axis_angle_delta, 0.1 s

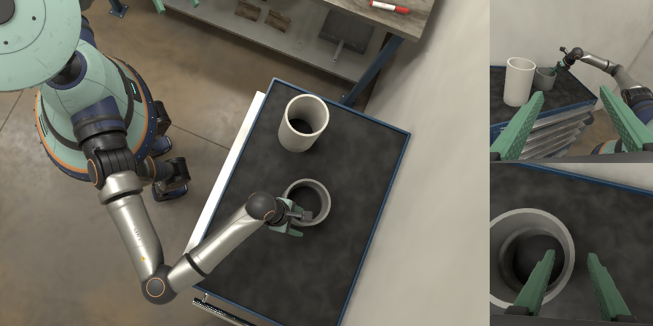R 441 -520 1052, 43 -32 -85, -60 -80 0, 46. L 333 53 1307, 8 -98 -16, -89 -14 43, 80. Camera 281 -492 2145, 7 17 -98, 93 -36 1

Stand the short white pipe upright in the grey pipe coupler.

right position: -1.3 1.0 2.1; rotation: 0.00 0.00 1.00 0.5
left position: 0.0 0.0 0.0
